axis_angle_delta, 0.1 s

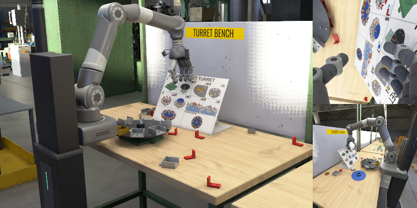R 621 -12 1123, 0 -10 -99, 98 19 -2, 67, tips 0 -46 176, 30 44 178, 0 44 178, -30 44 178. Base. Camera -743 -1428 1450, 63 74 -23, 76 -65 -3

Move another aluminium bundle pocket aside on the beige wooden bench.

position: -3.1 2.8 -3.2; rotation: -0.52 -0.11 0.85 4.1; gripper: 6.8; thumb: 0.0 0.0 0.0; index: 0.0 0.0 0.0; middle: 0.0 0.1 0.0; ring: 0.0 0.1 0.0
base: 0.0 0.0 0.0
